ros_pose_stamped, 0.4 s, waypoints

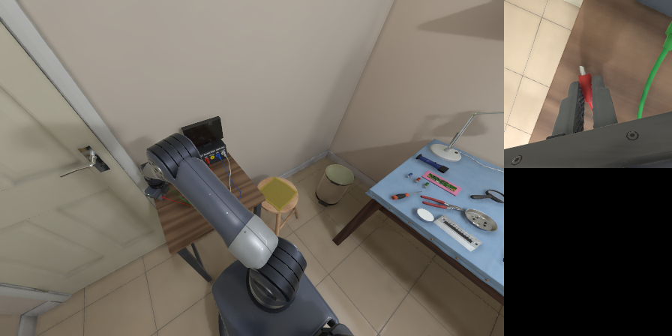R 644 235 34, 20 17 -96, 64 -76 0, 11. Base. Camera 9 111 743, 57 -37 -73, -54 -84 0
pose: {position: {x: 0.6439, y: 0.2352, z: 0.0344}, orientation: {x: -0.931, y: -0.340, z: -0.125, w: 0.047}}
gripper: {position: 0.0115}
base: {forward: 0.0000, left: 0.0000, turn_left: 0.000}

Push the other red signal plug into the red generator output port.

pose: {position: {x: 0.6513, y: 0.2141, z: 0.0863}, orientation: {x: -0.947, y: -0.293, z: -0.127, w: 0.040}}
gripper: {position: 0.0005}
